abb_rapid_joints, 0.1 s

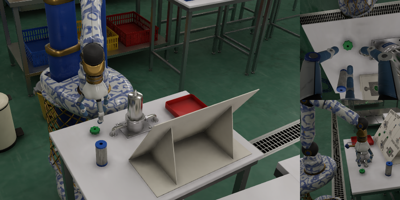R joints 22 5 -15 116 1 59 -77, 350 -214 92, 0 0 -100, 78 63 0, 64, tips 0 -41 147, 34 20 147, -34 20 147. Torso joints 436. Camera 1206 -857 887, -56 61 -56, 72 69 4
MoveAbsJ [22.5,4.9,-14.5,116.2,1.2,59.2,-76.7], vmax, fine, tool0;
g_MoveTo 63.9;
Set_thumb [0.0,-40.9,146.8];
Set_index [34.2,19.6,146.5];
Set_middle [-34.2,19.9,146.6];
Set_torso [435.8];

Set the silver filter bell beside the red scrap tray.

MoveAbsJ [20.7,2.5,-13.2,112.1,0.9,65.7,-74.8], vmax, fine, tool0;
g_MoveTo 73.6;
Set_thumb [0.0,-44.9,146.7];
Set_index [38.6,22.0,146.5];
Set_middle [-39.1,22.8,146.3];
